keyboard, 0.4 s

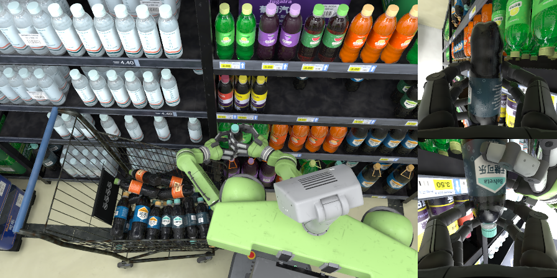R 45 1332 728, -73 13 67, -68 1 -74, 54, tips 18 -34 146, 18 36 146, -18 22 146, -18 -19 146. L 34 1431 732, 79 38 49, -53 1 85, 53, tips 19 32 145, 18 -37 146, -18 -39 146, -18 32 146. Base. Camera 2432, -5 88 47, 100 5 0

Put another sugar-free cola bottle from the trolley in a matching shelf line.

R> r1 x15 L> f1 w1 z5 thumb 0 35 13 index -1 -51 21 middle -1 -53 23 ring -1 51 25
